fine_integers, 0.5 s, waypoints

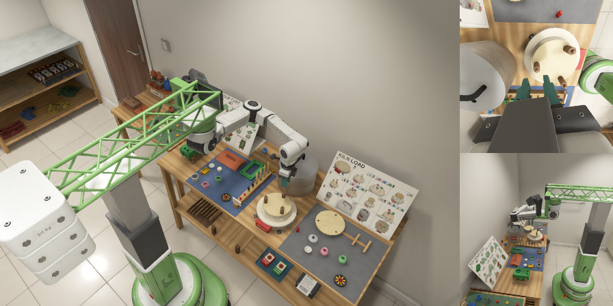R 591 -298 1022, 0 -1 -100, -98 -21 0, 29. Base. Camera -354 -835 2305, 51 49 -71, 67 -74 -4
59084,-29790,102217,24375,-19769,63,2877,0,0,0

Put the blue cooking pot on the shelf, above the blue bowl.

64137,-27926,111217,22339,-22033,110,4877,6,-9,-1
